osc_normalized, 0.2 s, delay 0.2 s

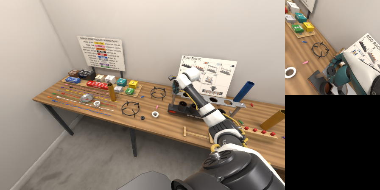R 490 -546 253, 0 1 -100, 90 -44 0, 26, tips 15 26 124, 25 67 125, 6 68 125, -10 40 62, -21 39 56. Base. Head -28 42. Camera 65 -46 763, 66 -35 -67, -47 -88 0

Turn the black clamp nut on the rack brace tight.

[0.004, -0.002, -0.001, 0.005, 0.006, -0.603, 0.77, 0.000, 0.000, 0.000, 0.000, 0.000, 0.000, 0.000, 0.000, 0.000, 0.000, 0.003, -0.009, -0.006, 0.001, -0.004, 0.000, 0.000, 0.000, 0.000, 0.000]
